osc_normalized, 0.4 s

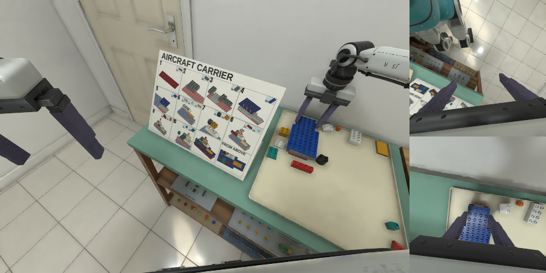R 563 -453 43, 1 0 -100, -56 -83 0, 63. L 340 250 244, 0 0 -100, 0 100 0, 128. Base. Camera 147 -7 498, 64 -6 -77, -9 -100 0

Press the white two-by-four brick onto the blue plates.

[0.001, 0.000, 0.007, 0.000, 0.000, 0.000, -0.18, 0.000, 0.000, 0.000, 0.000, 0.000, 0.000, -1.00, 0.000, 0.000, 0.000]
